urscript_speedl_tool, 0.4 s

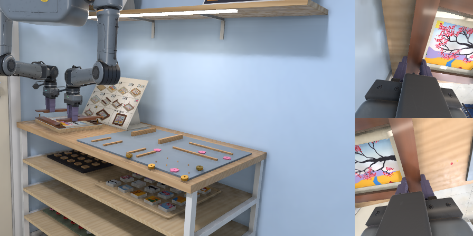R -510 334 1621, 0 100 0, 70 0 -71, 35. L -694 330 1811, 0 100 0, 70 0 -72, 35. Base. Camera 402, 1 18 98, 100 -6 0

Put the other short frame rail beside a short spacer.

speedl(in_tool([0.000, 0.000, 0.000, 0.00, 0.00, 0.00]), a=5) # right
rq_move(254) # right
speedl(in_tool([0.001, 0.000, 0.008, 0.00, 0.00, 0.01]), a=5) # left
rq_move(186) # left
set_base([0.000, 0.000, 0.000])
